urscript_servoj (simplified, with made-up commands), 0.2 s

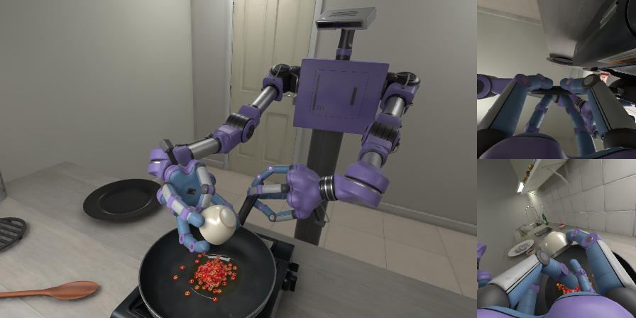R joints 58 17 35 117 -73 89, 924 -261 1151, 66 75 0, 33 -29 -90, 1, tips 0 34 122, 41 0 187, 0 55 179, -40 0 187. L joints 62 -19 31 93 -108 -82, 693 -219 1077, -21 -89 -39, 60 20 -78, 28, tips 0 23 178, 24 1 177, -1 -24 177, -25 0 177. Camera 1289 -127 1449, -88 -22 -41, -26 96 5
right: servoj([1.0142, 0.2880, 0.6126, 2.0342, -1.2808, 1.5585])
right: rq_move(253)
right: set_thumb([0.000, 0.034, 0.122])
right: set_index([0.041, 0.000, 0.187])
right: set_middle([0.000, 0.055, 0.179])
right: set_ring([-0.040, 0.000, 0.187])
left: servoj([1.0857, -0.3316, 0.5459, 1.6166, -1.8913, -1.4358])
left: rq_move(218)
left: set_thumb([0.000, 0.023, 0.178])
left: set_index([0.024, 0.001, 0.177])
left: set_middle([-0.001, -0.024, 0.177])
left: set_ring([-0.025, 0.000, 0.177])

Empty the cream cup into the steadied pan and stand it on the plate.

right: servoj([1.0274, 0.2840, 0.6729, 1.8756, -1.3261, 1.4906])
right: set_index([0.032, -0.001, 0.185])
right: set_ring([-0.030, -0.001, 0.185])
left: servoj([1.0879, -0.3325, 0.5447, 1.6134, -1.8928, -1.4371])
left: rq_move(238)
left: set_thumb([0.000, 0.013, 0.173])
left: set_index([0.018, -0.002, 0.174])
left: set_middle([0.006, -0.018, 0.174])
left: set_ring([-0.018, 0.007, 0.174])
